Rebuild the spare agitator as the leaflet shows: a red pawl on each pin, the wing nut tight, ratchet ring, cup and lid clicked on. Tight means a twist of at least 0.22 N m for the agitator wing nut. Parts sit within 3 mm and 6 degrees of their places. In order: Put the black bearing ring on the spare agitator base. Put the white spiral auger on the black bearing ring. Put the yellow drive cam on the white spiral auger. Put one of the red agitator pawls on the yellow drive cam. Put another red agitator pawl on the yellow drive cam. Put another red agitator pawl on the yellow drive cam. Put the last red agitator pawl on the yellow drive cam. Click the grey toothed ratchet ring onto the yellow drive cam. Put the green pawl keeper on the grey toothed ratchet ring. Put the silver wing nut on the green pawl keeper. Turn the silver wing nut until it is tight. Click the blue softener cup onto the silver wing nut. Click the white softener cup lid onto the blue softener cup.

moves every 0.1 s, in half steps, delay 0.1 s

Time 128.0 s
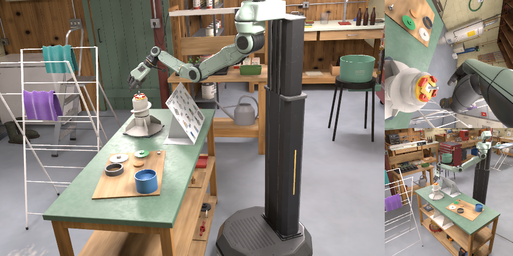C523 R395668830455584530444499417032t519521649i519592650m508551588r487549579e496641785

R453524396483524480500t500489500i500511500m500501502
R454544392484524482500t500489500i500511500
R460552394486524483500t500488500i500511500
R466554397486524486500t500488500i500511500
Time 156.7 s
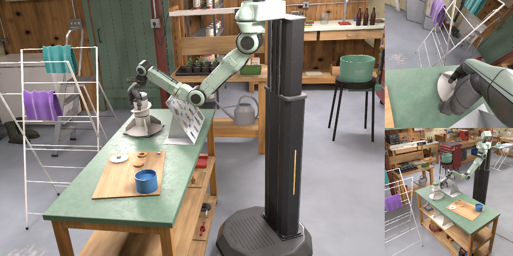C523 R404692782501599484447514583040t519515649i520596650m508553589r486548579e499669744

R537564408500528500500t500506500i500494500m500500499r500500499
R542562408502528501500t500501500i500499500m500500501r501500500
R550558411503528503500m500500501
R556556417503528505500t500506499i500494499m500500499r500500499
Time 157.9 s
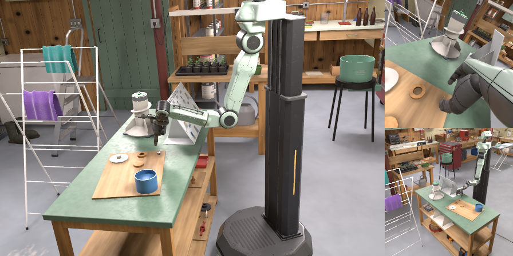C523 R435724738479598499499500600033t519520649i520592650m508552590r487548580e534689721

R503534497
R502526501
R502516501
hold
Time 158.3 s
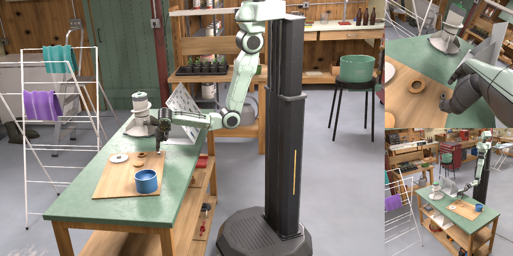C523 R436731737480598500500500600033t519520649i520592650m508552590r487548580e536689721

hold
hold
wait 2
R500512500499502502500
R500524500
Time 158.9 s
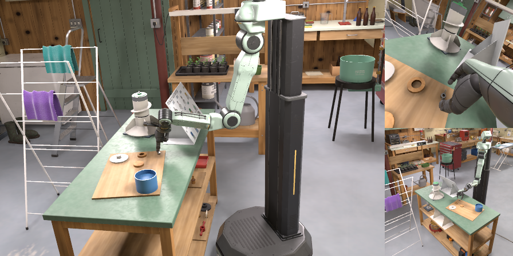C523 R436731737479598500500500600033t519520649i520592650m508552590r487548580e536689721

R500528500
R500524500t500502500i500498500
R500516500t500504500i500497500r500500499
R500510500t500508499i500493499m500500497r500500497
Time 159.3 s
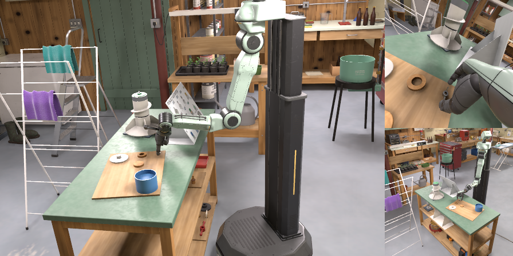C523 R436737737479598500501501600032t519521649i520591650m508552590r487548580e536690722

Rt500501500i500499500m500501500r500501500
Rm500500501r500500501
Rt500499500i499500500
Rt500504500i500496500
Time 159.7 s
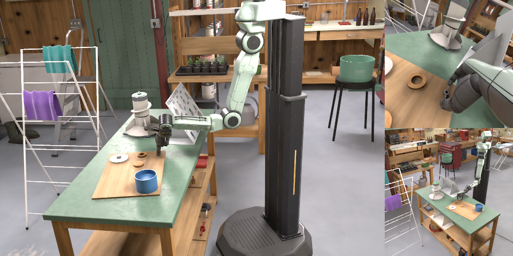C523 R436738737479598500501501600028t519523649i520589650m508552590r487548580e536690722

Rt500505500
Rt500504500i500496500
R500502500t500504500i500495500
Rt500502500i500497500
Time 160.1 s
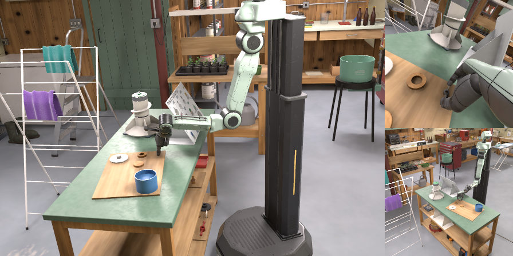C523 R436738737479598500501501600023t520527649i520586650m508552590r487548580e536690722

Rt501507499i501493499m500500497r500500497
Rt501511497i502489497m500499496r500500496
Rt501512497i502488497
Rt500514497i501487497m500500496r500500496
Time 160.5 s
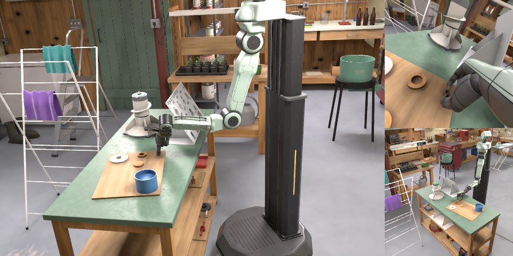C523 R436738737479598500501501600020t520528648i521584650m508552586r487548576e536690722

Ri501488498m500500496
Rt501513498m500500496r500500497
Rm500500496r500501497
R500496500
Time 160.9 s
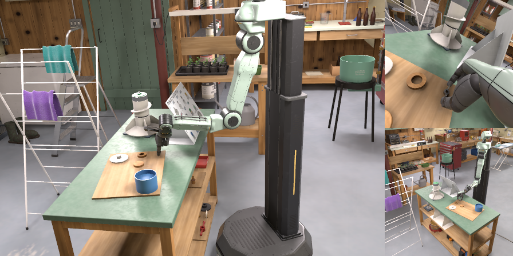C523 R436738737479598500501501600020t519529648i520584650m508552581r487549572e536690722

R498482499m500500496r500501497
R496464499
R490440502500498497500m500501497r500501497
R484422507497494495500
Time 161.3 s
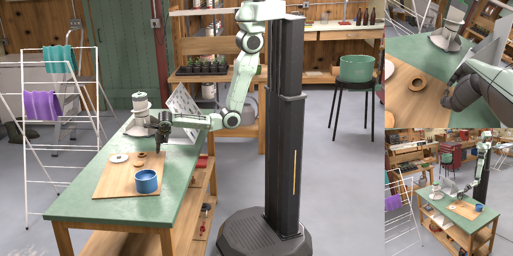C523 R435730737479598499500501600020t519529649i520584650m508552577r487550569e535689721

R461416522490482487500
R434420542484466479500m500501499r499502499
R416438563479456478500
R412456578477450481500
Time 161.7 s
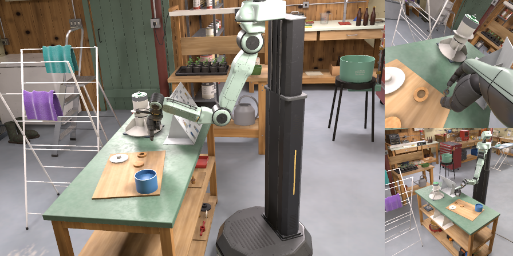C523 R423714745494599485478513597021t519529649i520584650m508554576r486552567e518683726

R420456590479450488500
R431448596483452496500
R444442599485456503500
R454440600488458505500
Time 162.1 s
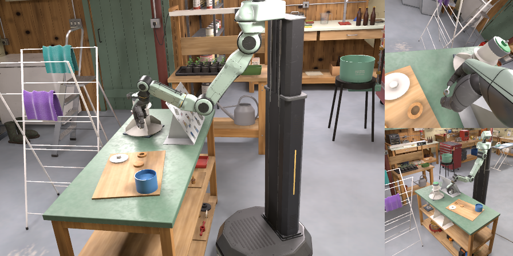C523 R408703765509595472447529580021t519529649i520584650m508554576r486552567e501671741

R463438602492460509500
R470434602495464512500
R477432603496466515500
R485432602497468516500
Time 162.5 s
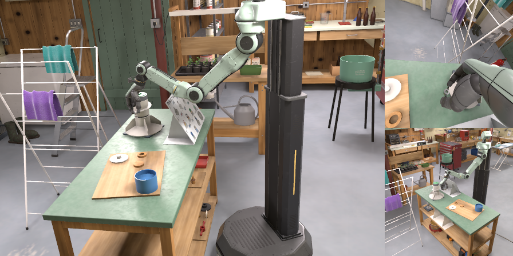C523 R401688788511595470424527559021t519529649i520584650m508554576r486552567e494659758

R493432603502470517500
R496430598503472518500
R502432592504474517500
R507438586506478518500
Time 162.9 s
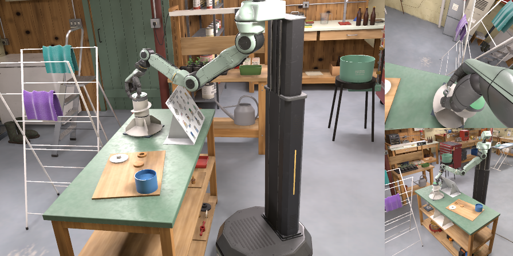C523 R400673810506596473410516540021t519529649i520584650m508554576r486552567e492648773

R509446577507482516500
R511454569506484515500
R511470561505486512500
R512492554507488511500
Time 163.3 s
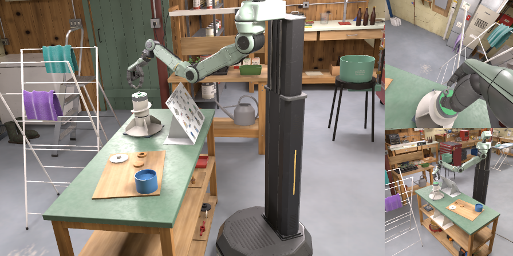C523 R402664826498598478404505528021t519529649i520584650m508554576r486552567e495641784

R506514536505492509500
R504532517
R502534504
R500522500
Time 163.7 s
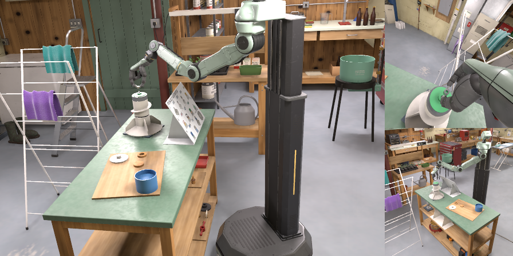C523 R403669831495598480403500525021t519529649i520584650m508554576r486552567e497642785

R501510498
hold
hold
hold
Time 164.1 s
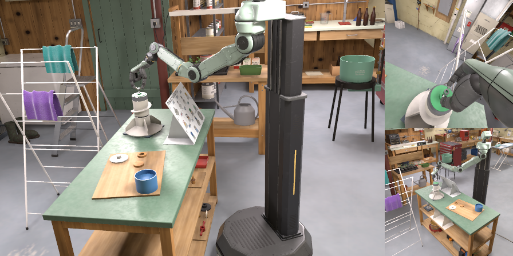C523 R403670831495598480403500525021t519529649i520584650m508554576r486552567e497643785

hold
R500506500
R502510501
R503512500
R502508501500502500500
R500506500
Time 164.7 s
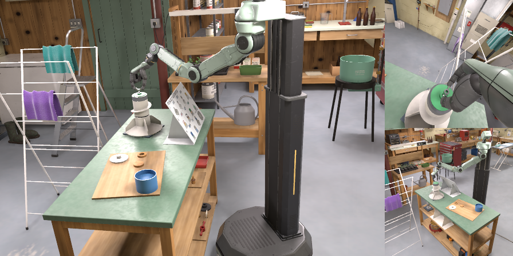C523 R403672831495598480403500525021t519529649i520584650m508554576r486552567e498644785

R500506500
R501506498
R501504498
R500504500
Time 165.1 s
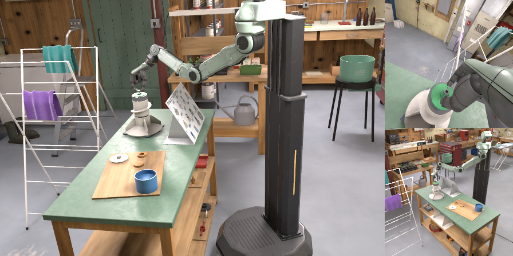C523 R403674831495598480403500526021t519529649i520585650m508554576r486552567e498644785

R500502500
hold
R500502500
hold
hold
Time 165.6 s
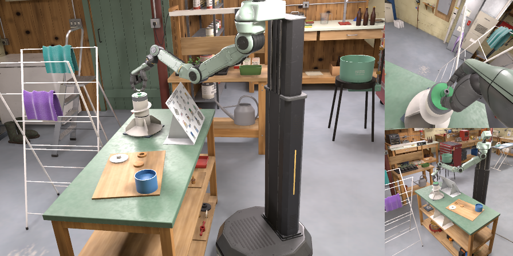C523 R403674831495598480403500526022t520528649i520585650m508554576r486552567e498644785

Rt501506499i501493499
Rt500499500i500499500
Ri500501500
hold
Rt500499500i500501500
Ri500501500
Rt500496500i500504500
Ri500503500
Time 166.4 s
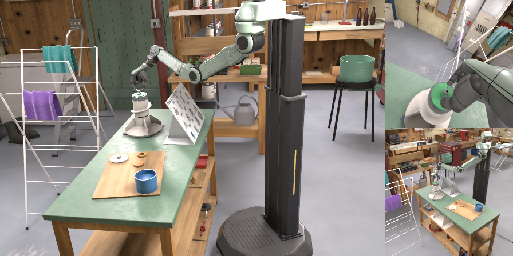C523 R403674831495598480403500526025t519526649i520587650m508554576r486552567e498644784

Rm500499505r500498504
Rm500498508r501497507
R500498490513496497500m500499510r501497508
R499496476535488492500m500500508r500498507
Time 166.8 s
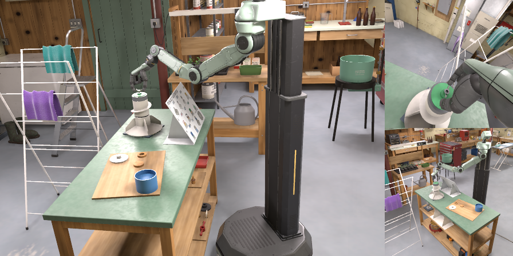C523 R404674831496599484403500525028t519524649i520589650m508552583r487549574e498645783

R506496468538482492500m500501505r500499505
R517500473519480495500i500499500r500500504
R519502495504484498500m500500502
R509500523
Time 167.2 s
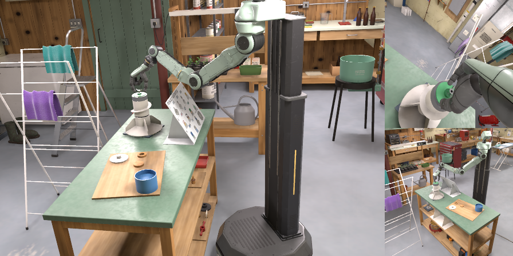C523 R406674827500600501401500512028t519524649i520589650m508553588r487548579e499651778

R506502536
R513500534
R527500527
R538500516
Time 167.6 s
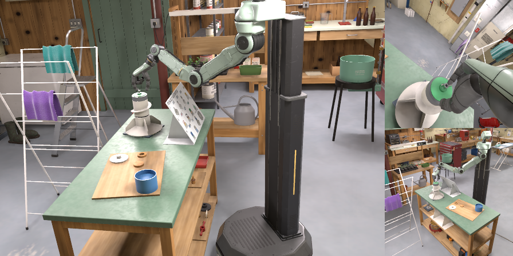C523 R409674833500600500401500511029t519524649i520590650m508552589r487549580e500649782

R539500503i499498499
R535500490i499496499
R520500475i500495499
R505500465
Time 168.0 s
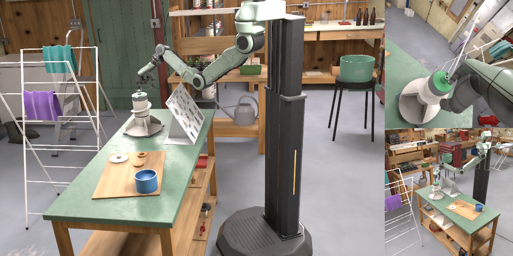C523 R416674832500600500401500512029t519524649i519591650m508552589r487549580e504654781

R491500464i500495500
R477500468i500496500
R468502476i500497500
R462502487
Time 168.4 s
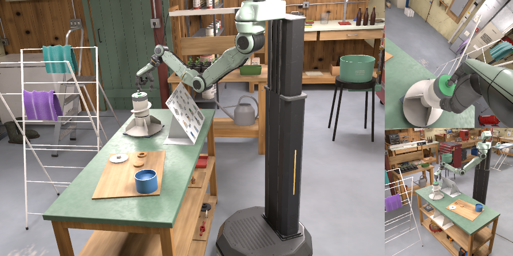C523 R412674826500600500401500512026t519524649i520584649m508552589r487549580e502655778

R463502501i500503500
R470502517
R486500530i499506501
R503500537i499506501
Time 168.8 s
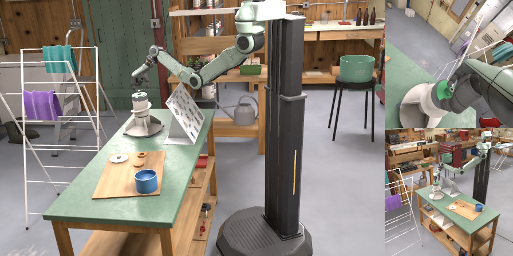C523 R406674828501600500401501511026t519524649i520585649m508552589r487549580e498649780

R518498535i499506501
R528498529i499504500
R534500515
R537502502i499498499
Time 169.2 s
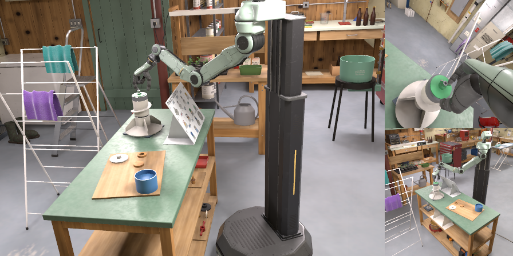C523 R411674834500600500401500511031t519524649i519594650m508552589r487549580e501650782

R533500488i499495499
R520500475i500493499
R507500467i501493500
R491500464i501493500
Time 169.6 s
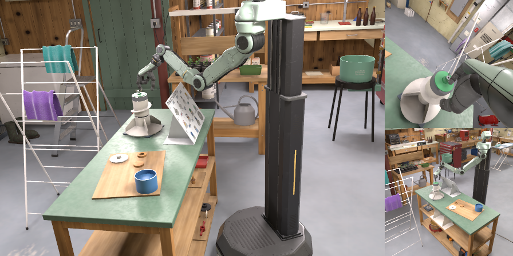C523 R416674830500600500401500512029t519523649i519591650m508552589r487549580e504655780

R476500467i500495500
R466500475i500496500
R462502487i500499500
R462502499i500502500
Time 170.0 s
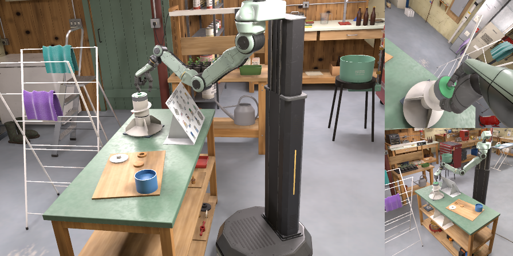C523 R410674826500600500401500512025t519523649i520582649m508552589r487549580e501654778

R472502515i499505501
R486500530i499506501
R503500537i499506501
R519498537i499506500
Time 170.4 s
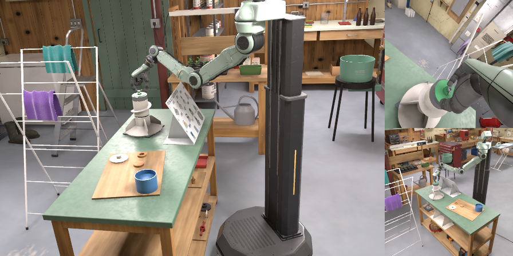C523 R407675830501600500401501511027t519524649i520587650m508552589r487549580e498649781

R530498530
R536500517
R536502501
R531500487i500496499
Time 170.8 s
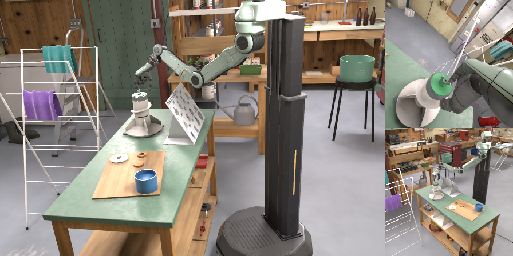C523 R413674834500600500401500511031t519524649i519594650m508552589r487549580e502651782

R520500475i500494499
R507500467i501493500
R491500464i501494500
R476500467i500495500
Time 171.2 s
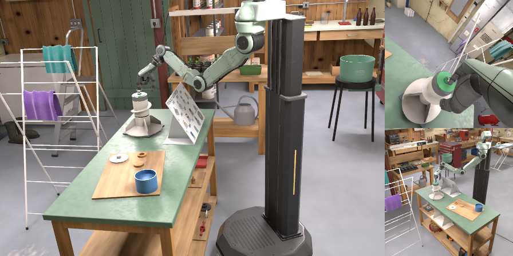C523 R415674829500600500401500512028t519523649i519589650m508552589r487549580e504656779

R466500475i500497500
R462500487i500499500
R463502501i500502500
R470502517i499504500
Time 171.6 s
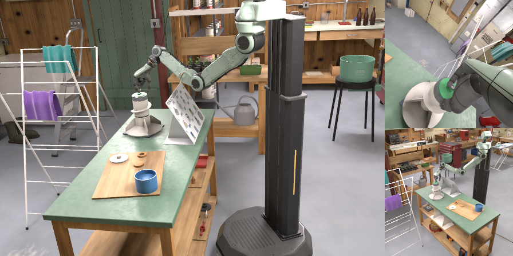C523 R408674826500600500401500512025t519523649i520583649m508552589r487549580e500652778

R486500530i499506501
R503500537i499506501
R518498535i499506501
R531498528i499504500
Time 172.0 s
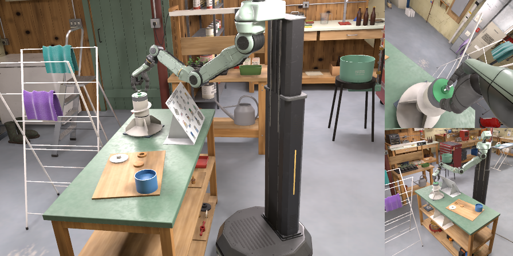C523 R408675832500600500401500511029t519524649i520590650m508552589r487549580e499648782

R537500515
R537502502
R531500487i500495499
R520500475i500494499
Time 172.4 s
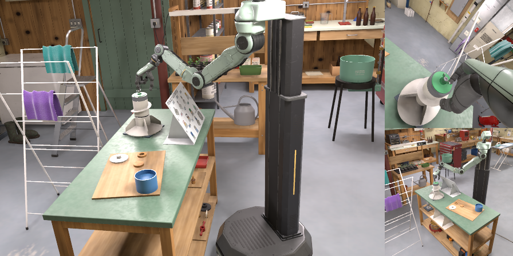C523 R415675833500600500401500512031t519524649i518594650m508552589r487549580e504653781

R510500475i501493499
Ri501493500
Ri501494500
R500500497
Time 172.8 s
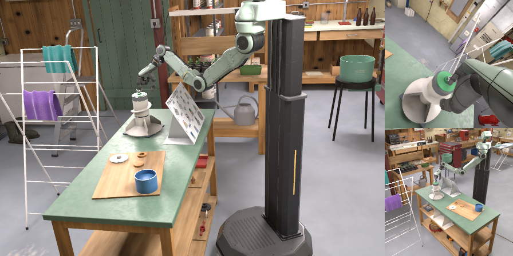C523 R416675830500600500401500512028t519523649i519589650m508552589r487549580e504655780

hold
R496500489
R486500476
R476500472
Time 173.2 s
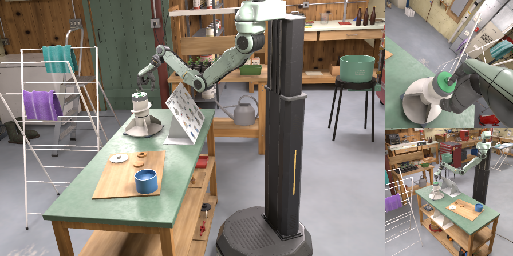C523 R415675828500600500401500512027t519523649i519587650m508552589r487549580e504656779

R467500478
R463500488i500500501
R463502503i500503501
R472502518i500505501
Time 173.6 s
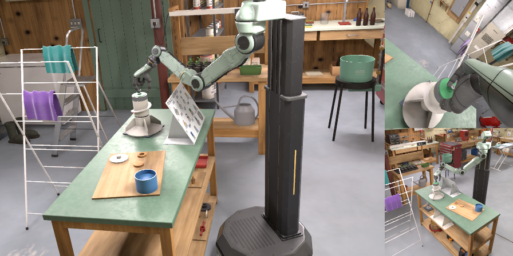C523 R408675826500600500401500512025t519523649i520583650m508552589r487549580e500652778

R487500531i499506500
R497500529t500504500i500496500
R496498515t500507500
R495500506t500510500i499496500
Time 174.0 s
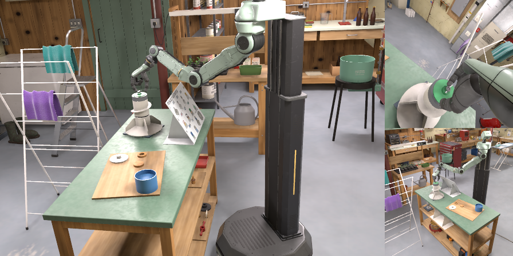C523 R406675830500600500401500511021t519527649i521582650m508552589r487549580e498648780

R495500503t500505500i500495500
R495500503t500504500i500495500
R496500505t500501500i500499500
R496500505t500505499i500497499m500500499r500500499
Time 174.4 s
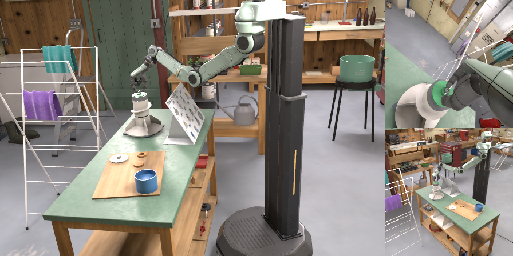C523 R404675830500600500401500511013t520533649i521577650m508552589r487549580e497647781

R493500505t500510498i500492498m500500497r500500497
R493500505502506501500t501514497i501489497m500500496r500500496
R496500505502516501500m500500496
R499500502500534500500t502510498i501492498m500500496r500500497
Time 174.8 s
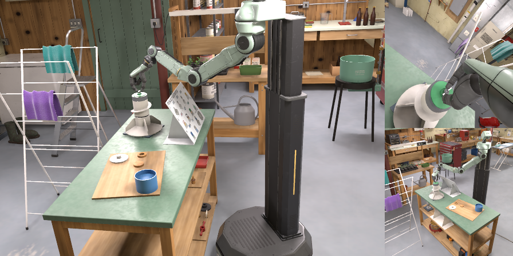C523 R403675831500600500401500517003t518540647i522571649m508552585r487549576e497648780

R500498500500556500500m500500496r500500497
R503498500500570500500t503504499i500497499m500500496r500500497
R501500498501576498500t503502500i500499500m500500496r500501497
R500500500501576498500t503500500i499500500r500501497
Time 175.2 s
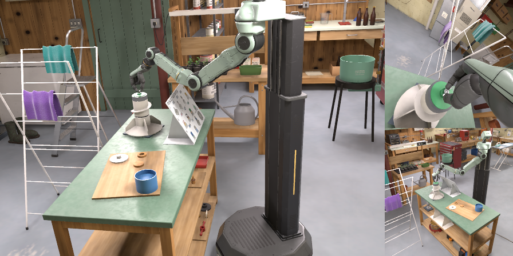C523 R403675831500600499421500561003t516540648i522571649m508553580r487549572e495652772

R502500501503572500500m500501499r500501499
R503500500501566498500t505500500i499501500m500500502
R503500500501554498500i499502500m500500503r500500502
R504500501501538498500t507499501m500500504r500500503
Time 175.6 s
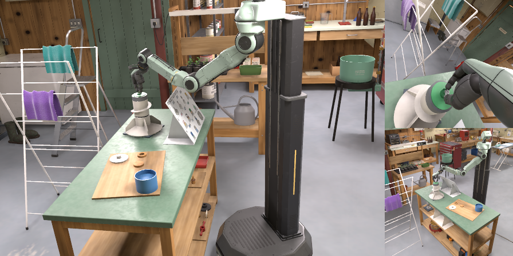C523 R403675831500600500458500591004t512539647i522572649m508553581r487550572e490650767

R504498501501522498500i498503501m500500503r500499503
Rm500500503r500499503
Ri498503501m500500503r500499503
Rt508499501
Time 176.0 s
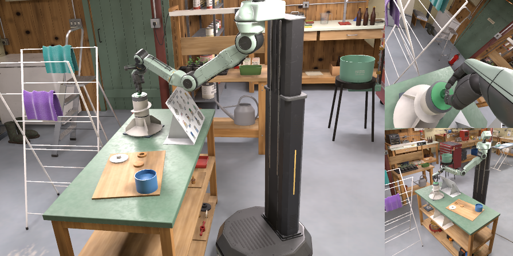C523 R403675831500600500466500594005t512538648i523572649m508553586r487548576e489649766

hold
Rm500500501r500500501
hold
R504498501500484500500t508498501i498505501m500500501r500500501
R504498501500452500500t508492501i498510501m500500502r500500501
R504494501500434500500t507498501i498504501m500500502r500500502
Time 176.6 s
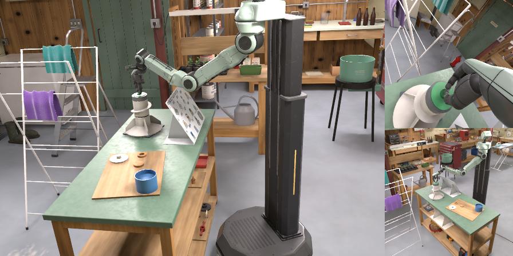C523 R403675831500600501451500587009t515536648i522575650m508553587r487548578e491651767

R502476501500454500500t504497500i499505500m500500502r500500502
R498460496497482500500t501496500i499505500
R486454470499492502500t501491500i499509499
R473460441500490500500t500489500i499511500
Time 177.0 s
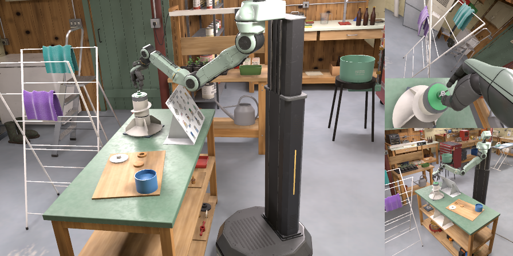C523 R402668829500600500433500574019t519530649i520583650m508553589r487548580e492650769

R463482413500486500500t500488500i499511500
R460512394500484500500t500489500i500511500
R461532384498484499500t500489500i500510500
R464532384498482499500t500489500i500510500
